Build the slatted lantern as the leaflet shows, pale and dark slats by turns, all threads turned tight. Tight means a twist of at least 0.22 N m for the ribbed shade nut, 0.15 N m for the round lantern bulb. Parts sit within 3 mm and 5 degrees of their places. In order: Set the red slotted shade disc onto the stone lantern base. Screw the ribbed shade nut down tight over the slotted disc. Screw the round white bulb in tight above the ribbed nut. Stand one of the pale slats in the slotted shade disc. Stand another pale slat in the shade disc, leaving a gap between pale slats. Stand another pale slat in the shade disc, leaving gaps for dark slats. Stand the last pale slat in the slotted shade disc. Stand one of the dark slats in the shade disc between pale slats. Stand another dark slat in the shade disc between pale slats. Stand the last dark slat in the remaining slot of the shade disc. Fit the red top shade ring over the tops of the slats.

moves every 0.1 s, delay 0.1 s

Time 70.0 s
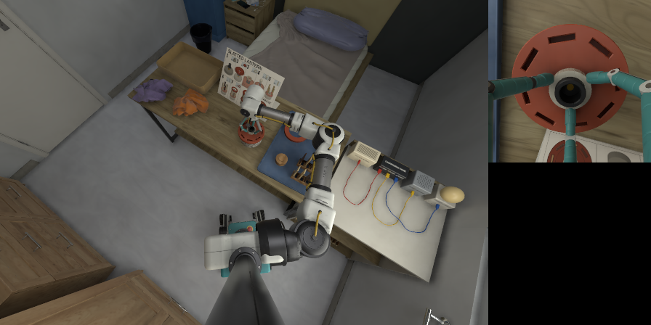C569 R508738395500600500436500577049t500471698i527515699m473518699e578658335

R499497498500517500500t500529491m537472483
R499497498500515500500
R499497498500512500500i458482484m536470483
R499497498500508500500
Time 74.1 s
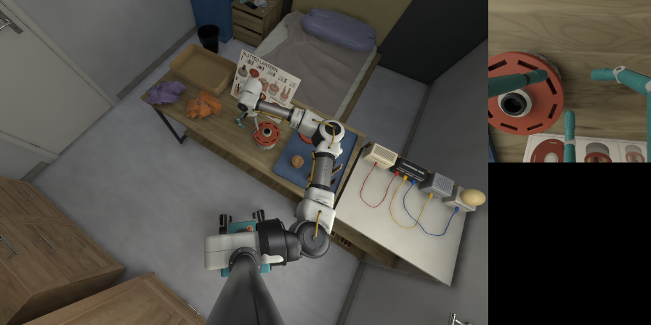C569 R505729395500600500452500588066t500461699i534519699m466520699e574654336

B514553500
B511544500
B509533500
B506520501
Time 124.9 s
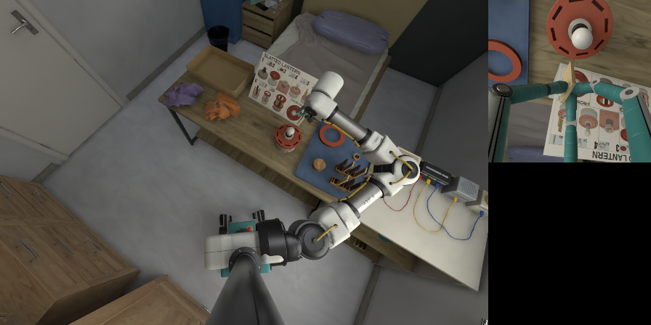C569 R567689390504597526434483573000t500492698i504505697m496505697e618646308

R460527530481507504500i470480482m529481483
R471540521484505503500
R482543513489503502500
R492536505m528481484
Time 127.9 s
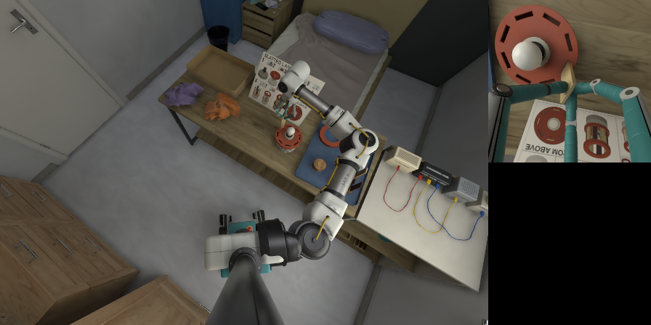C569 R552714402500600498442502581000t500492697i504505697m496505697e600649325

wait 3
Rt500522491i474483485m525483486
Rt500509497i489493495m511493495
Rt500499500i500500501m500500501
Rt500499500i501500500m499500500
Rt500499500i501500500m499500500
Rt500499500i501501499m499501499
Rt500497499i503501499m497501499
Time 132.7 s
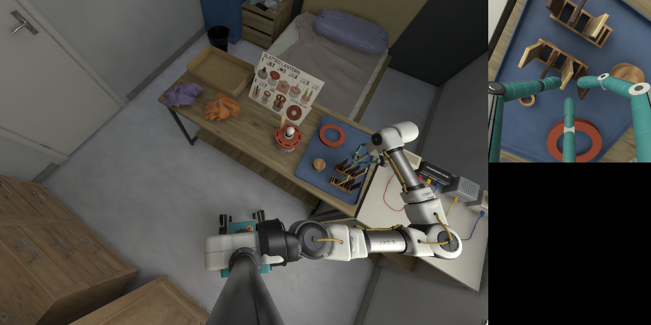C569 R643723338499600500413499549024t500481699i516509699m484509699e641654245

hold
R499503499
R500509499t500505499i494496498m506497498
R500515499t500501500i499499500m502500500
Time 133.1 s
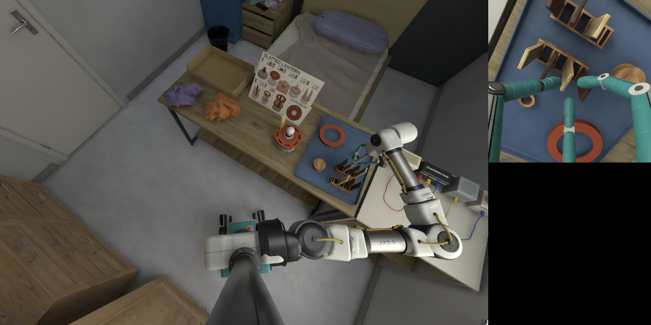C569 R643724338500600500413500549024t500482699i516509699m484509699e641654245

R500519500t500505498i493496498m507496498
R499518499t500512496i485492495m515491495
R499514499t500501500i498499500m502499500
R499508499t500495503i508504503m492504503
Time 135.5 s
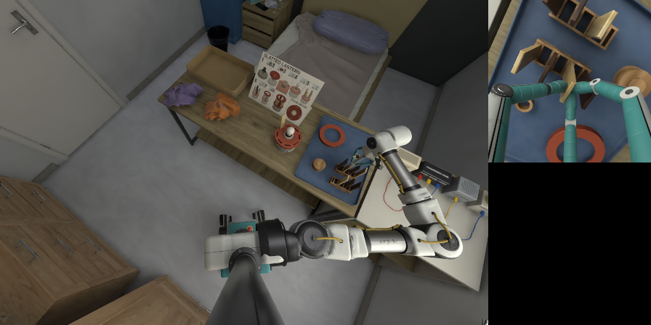C569 R643728338500600500413500549001t500491698i504504697m496504697e641654245

R494438501505494494500
R490434504508490490500t500521492i485483491m515482491
R486436506510487488500t500520491i487483491m514483491
R481441510511485486500t500519492i488484492m513484492
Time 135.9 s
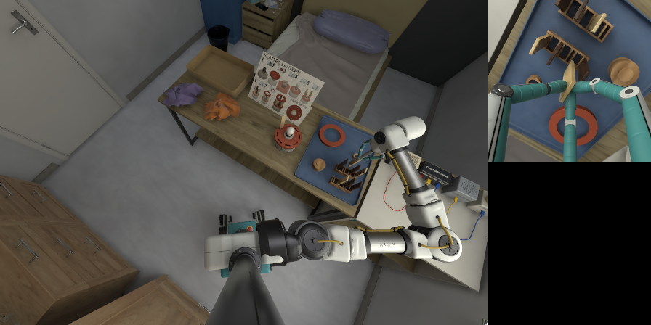C569 R642709339507600507410503543001t500491699i504504697m496504698e641654244

R476447514511484486500i489485493m511484493
R469452519511484486500t500522492i487484492m514483491
R463456524512484487500t500523491i486483491m515482490
R456462528510483489500
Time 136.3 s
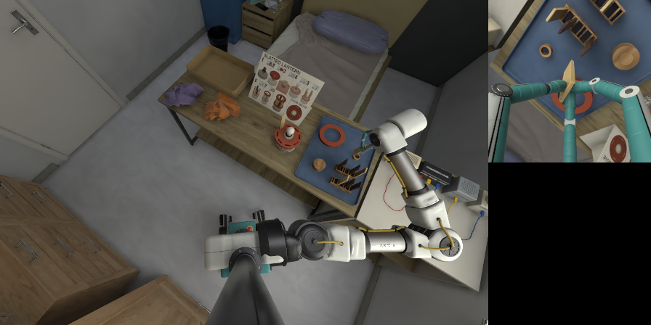C569 R633689347521595524404515525001t500490699i505503697m496503698e641653247

R451469532507483492500m514482491
R446477534504482495500
R442483535501482498500i487483492m513482491
R439489532500482499500
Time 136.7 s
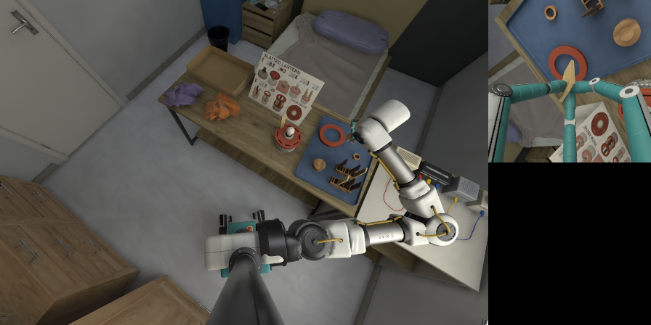C569 R617681359522591534403521507001t500490699i504503697m496503698e640651260

R437493530500482500500
R435497527500483500500i489483492m512482491
R434499525500483500500t500521491i480488489m521488489
R434500523497483500500
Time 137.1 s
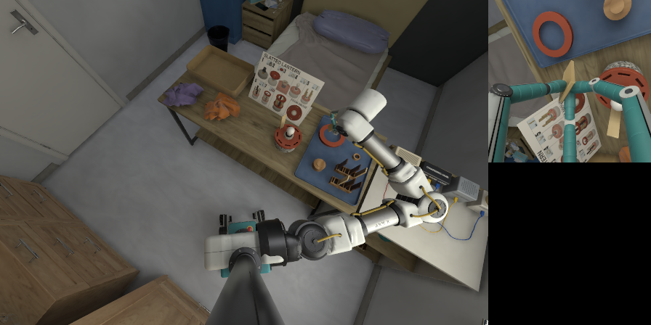C569 R598679368516591537403522490001t500490699i504503697m496503697e638649272

R434501521493482501500
R435503519489483503500t500521492i478486488m522485488
R437505517486483503500t500523491i477485487m523484487
R439509514484484503500i476484487
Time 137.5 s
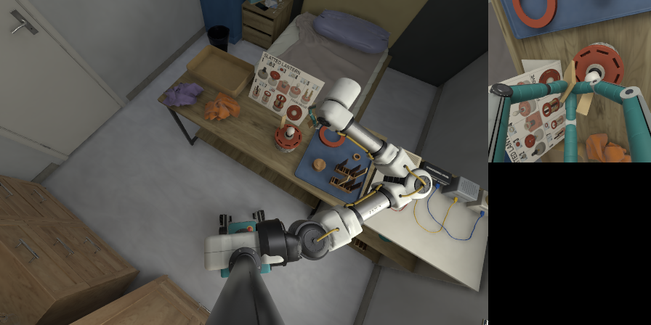C569 R574681375507595530407517466001t500491698i504504697m496504697e628647294

R442514511482484503500i477485487
R446523508482484502500t500522491e469486540
R452534506482485502500m523485487e471491534
R463543504485487501500i478485488e478500525
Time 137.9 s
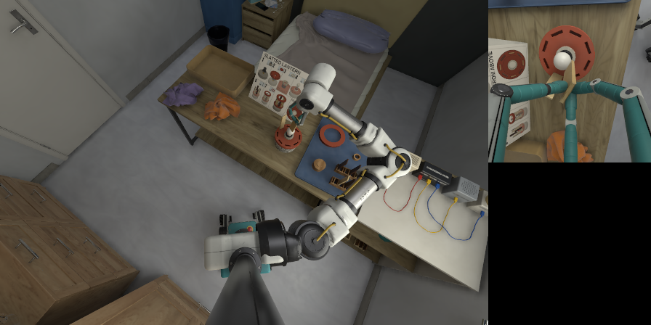C569 R557687377501599512414507449001t500491698i504504697m496504697e619646306

R477551502489491501500e486515517
R489548501e495518507
R496538498e501514500
R499523497e503511498
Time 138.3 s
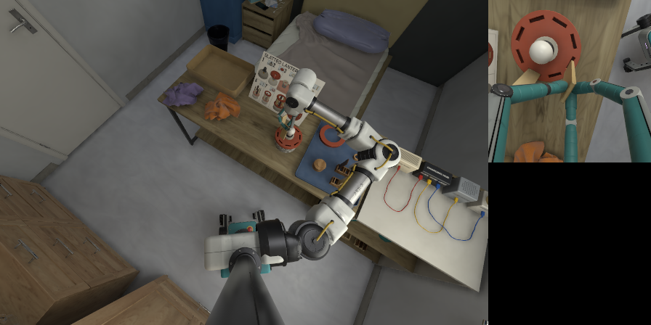C569 R550704377500600500420500441001t500491698i504504697m497504697e614648313

R499511498e503506497
R499504499500500500500
hold
hold
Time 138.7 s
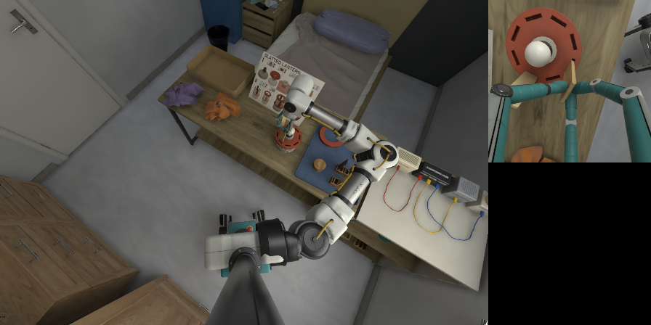C569 R550708377500600500420500440001t500491698i504504697m497504697e614650313

R499499499
hold
R498500498501501499500
R497502497
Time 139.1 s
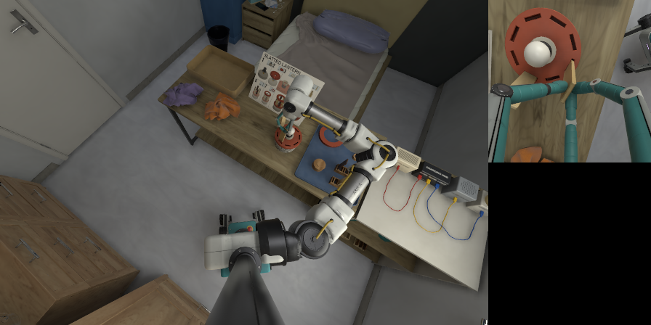C569 R550708377500600500420500441001t500491698i504504697m497504697e614650313

R496504496501502498500
R497505497
R497506498
R498506498
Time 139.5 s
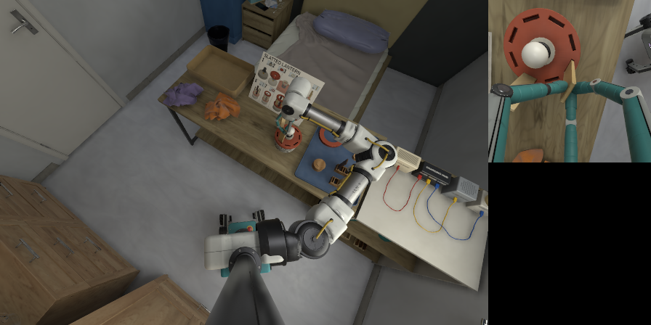C569 R549710377502600501419502442001t500491698i504504697m497504697e614651314

R499506498
R499505498
R498505497
R496505497
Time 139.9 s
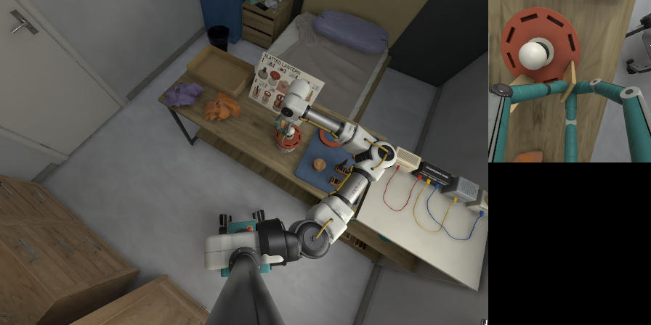C569 R549713376502600501419502442001t500491698i504504697m497504697e614652313

R495505496
R496505497
R497505497
R498505498
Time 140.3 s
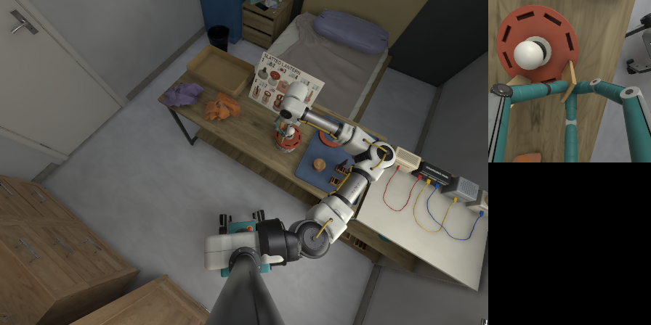C569 R548715376502600501418502442001t500491698i504504697m497504697e614653314

hold
R499499499
Ri477485487
hold
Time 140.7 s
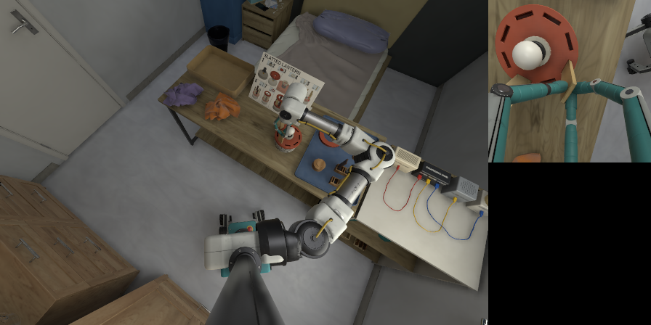C569 R548715376502600501418502442001t500491698i504504697m497505697e614653314

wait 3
Rt500521492i478485488m522485488
Rt500510497i489493495m511493495
Rt500499500i500500501m500500501
Ri501500500m499500500
Rt500499500i501500500m499500500
Rt500499500i501501499m499501499
Rt500497499i502501499m498501499
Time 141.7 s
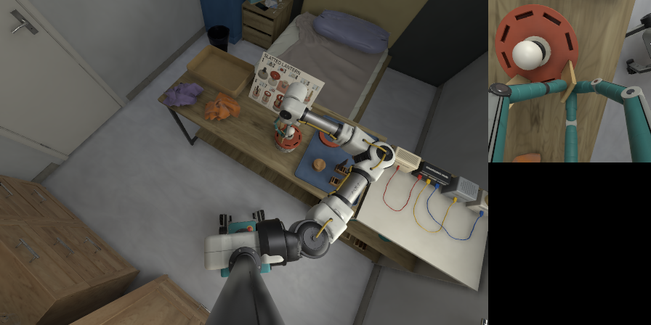C569 R548715376502600501419502442006t500489698i506506698m494506698e614653314

Rt500494500i506502500m492503500
Rt500495501i507502501m492502501
Ri506502502
Rt500500501m498500501
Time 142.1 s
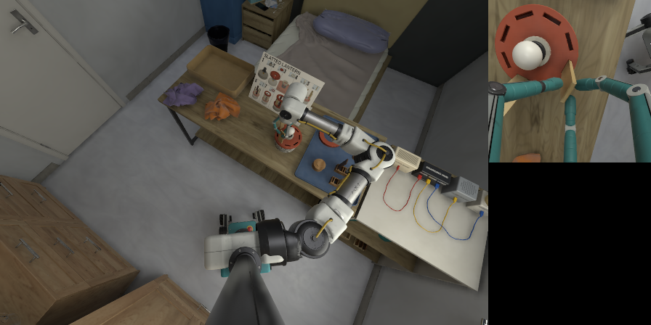C569 R548715376502600501419502442019t500483699i512508698m487508698e614653314

Rm499500501
Rm499500501
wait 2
R499492499i501500500
R499484499t500499500i502500500m499501500
R499469499
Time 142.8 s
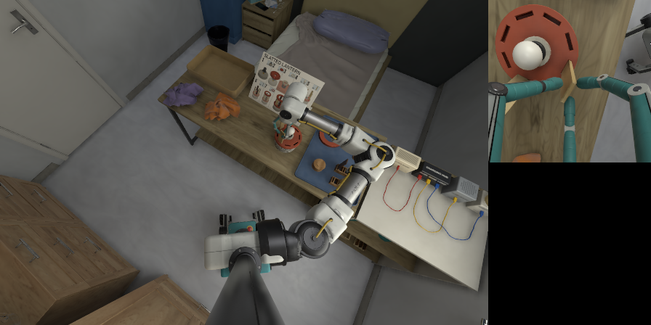C569 R548713376502600501419502442022t500483699i515509699m485509700e614652314

R501458497502501499500t500499500
R515458493506505499500
R530468488510509499500
R543484484513514500500
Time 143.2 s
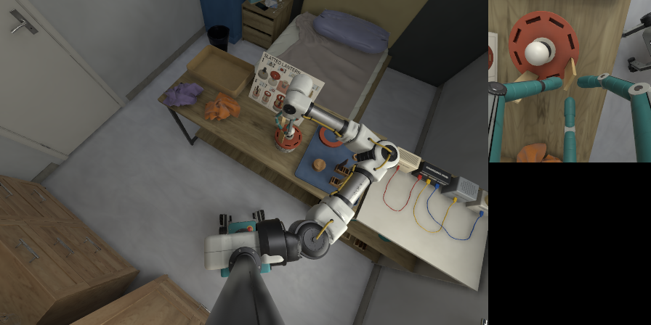C569 R552701375503600506416505446024t500482700i516509699m484509700e617648310

R547496482515516500500
R547504481516517499500
R547508479515517499500
R549509476514518499500
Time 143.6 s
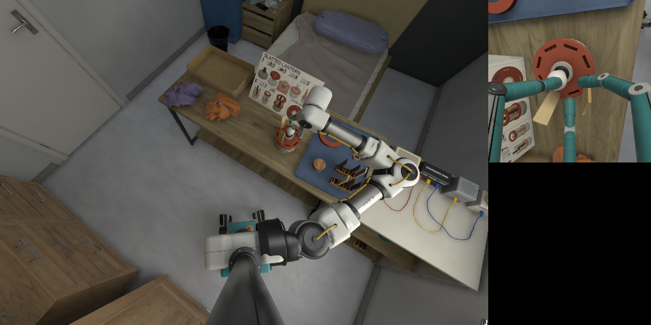C569 R568701370506597523408514464024t500482700i516509699m484509700e629651293

R552510473511519499500
R555510470507520500500
R556510468504520500500
R556510466502520501500
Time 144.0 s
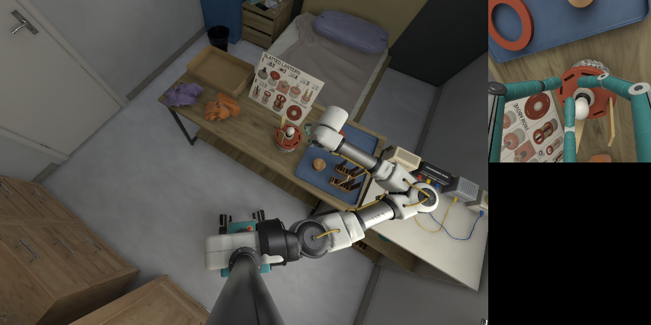C569 R586705362511594531402516487024t500482700i516509699m484509700e638653273

R555509464501520501500
R553509461500520502500
R551509460499520502500e506500442
R549509459496520504500e503502446
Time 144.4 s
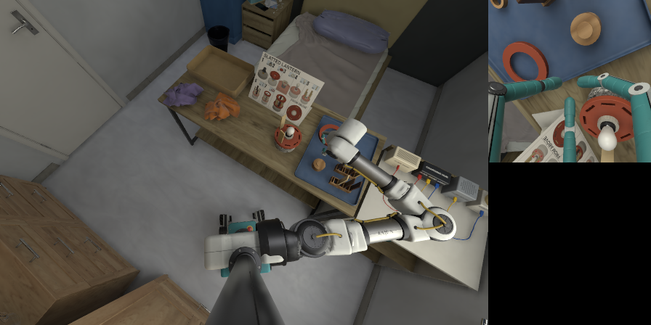C569 R605708350516594528402514510024t500482700i516509699m484509700e641652253

R546508458493520506500
R543508459490519508500
R541507459489518510500
R537509459488517511500
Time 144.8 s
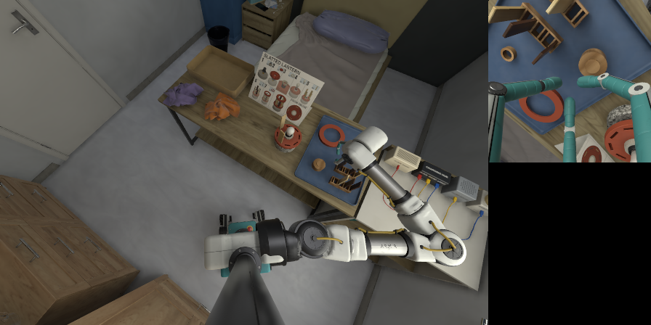C569 R620712336513598516405508531024t500482700i516509699m484509700e641653239

R534511459489517511500
R530519460490515510500e496501472
R525524464492512508500e496503475
R516526475494507505500e497501484
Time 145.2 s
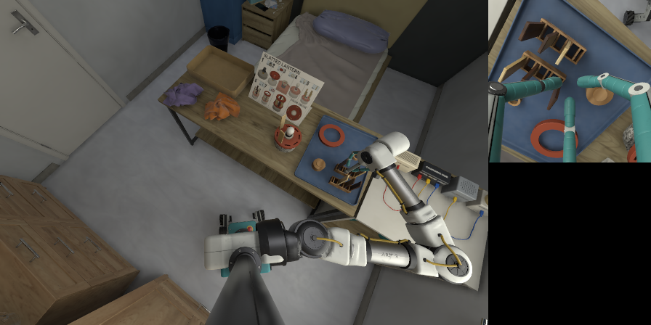C569 R630718323503600503411501546024t500482700i516509699m484509700e640653229

R508521486e498499491
R502514494e499498497
R500505498500500500500e500501498
hold
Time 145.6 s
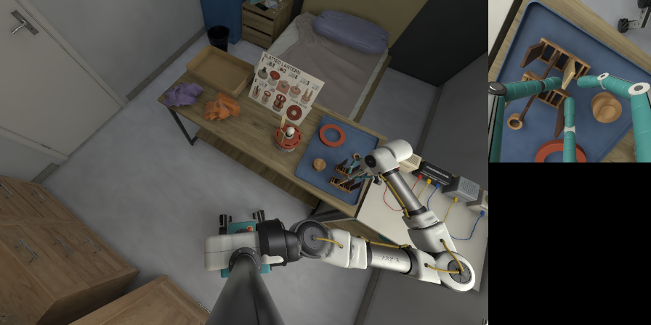C569 R632723319501600500413501549024t500482700i516509699m484509700e639652226

hold
hold
hold
R498503500i499500500m501499500e499507501
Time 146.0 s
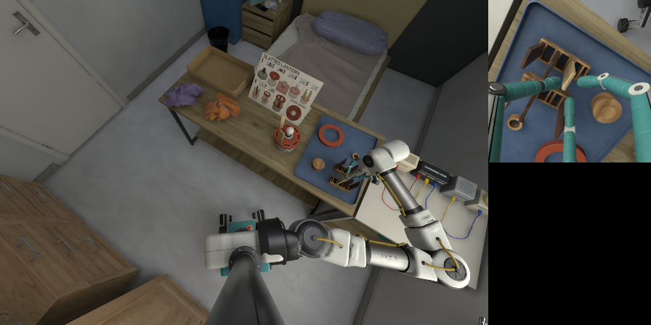C569 R632725320501600500413500549024t500482700i516509699m484509700e639654228

R498509499t500502500i498499500m502499500
R498516499t500505499i494497498m506496498
R498519499t500502500i498499500m501499500
R498519498
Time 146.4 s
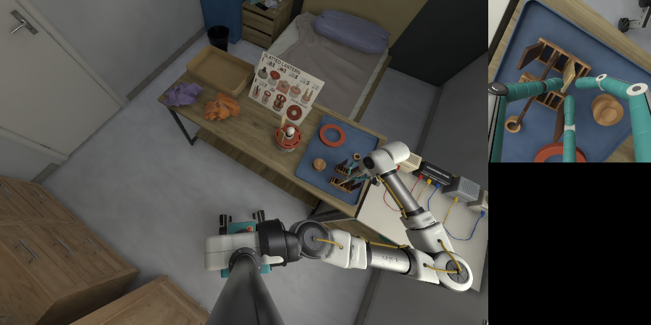C569 R632726318501600500413500549016t500485699i512507698m488507699e639653226

R498516498i502501501
R499509500t500499500
R499504499
hold
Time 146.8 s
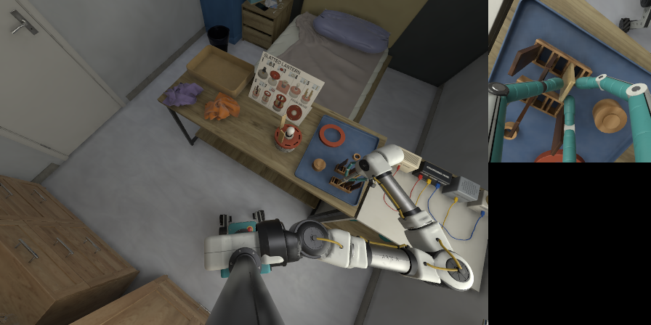C569 R632732318501600500413500549019t500484699i514508699m486508700e639653226

Rt500503500i498499500m503499500
Rt500505500i496498500m505497500
Ri496498500
Rt500504500i496498500m503498500
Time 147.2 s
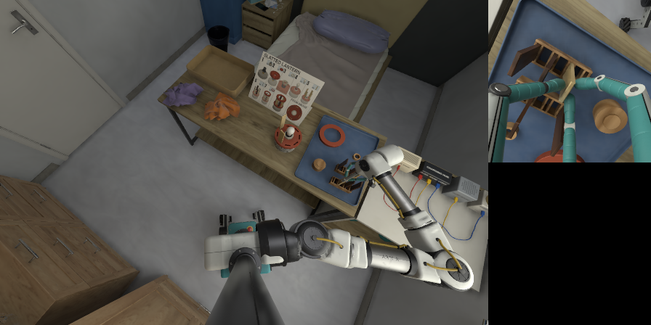C569 R632732318501600500413500549012t500488699i511506699m490506700e639653226

Rt500508497i490494496m510494496
Rt500519492i478487489m523486488
Rt500525488i472482484m529482483
Rt500522490i479484488m522484487
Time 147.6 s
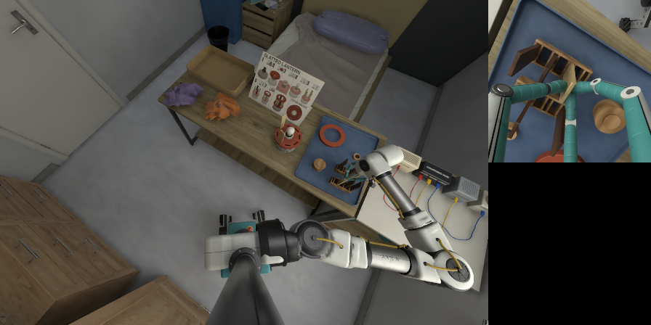C569 R632732318501600500413500549001t500492698i504505697m496505697e639653226

Rt500522491i479483489m522482488
Rt500523490i476482487m524481486
Rt500524490i475481486m525480485
Ri476481486
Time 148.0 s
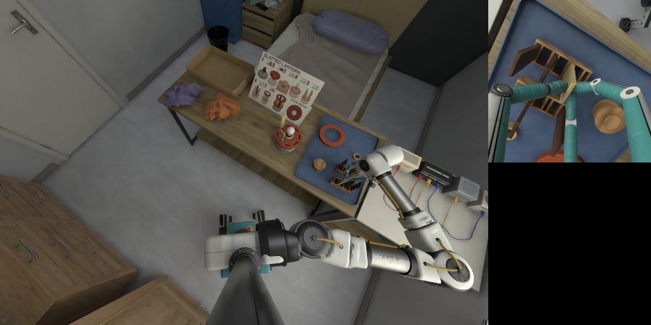C569 R632732318501600500413500549001t500492698i504505697m496505697e639653226

Rt500523490i477481487m524480486
R499495499i478481487m523480486
R499489499
R499476500
R498460500e501504500
R497446502502497497500t500524490i478481487m523479486
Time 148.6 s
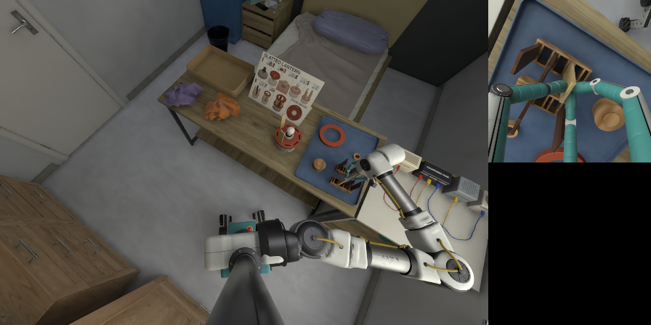C569 R632728318501600500413500549001t500491698i504504697m496504697e639653226

R495437506506493493500
R492437511508488489500
R489440518510485487500e501501512
R485447527510483486500i479480487m522478486
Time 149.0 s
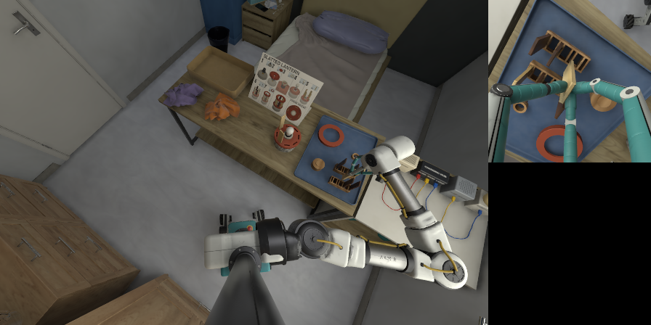C569 R631711323508599507409504541000t500491698i504504697m496504697e639655229

R482455534511482486500
R478462543510482487500t500524490i480481488m521478487
R473469550509481489500
R468477556507481492500
